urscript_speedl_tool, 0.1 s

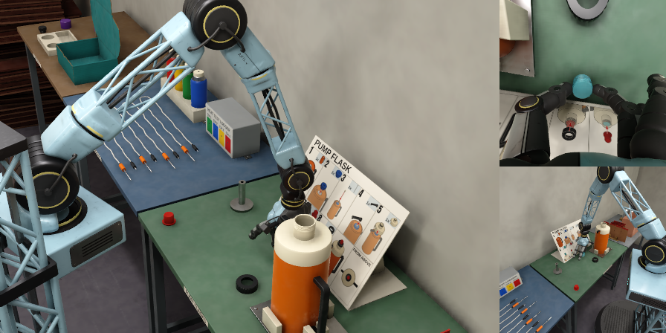R 130 1176 1404, -2 100 3, -61 -3 79, 34, tips 0 -30 176, 30 115 165, 0 27 178, -30 116 165. Camera 1957, 1 54 84, 100 -2 0

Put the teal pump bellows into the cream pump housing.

speedl(in_tool([0.000, 0.000, 0.000, 0.00, 0.00, 0.00]), a=5)
rq_move(222)
set_thumb([0.000, 0.000, 0.000])
set_index([0.000, -0.028, 0.009])
set_middle([0.000, 0.000, 0.000])
set_ring([0.000, -0.022, 0.017])
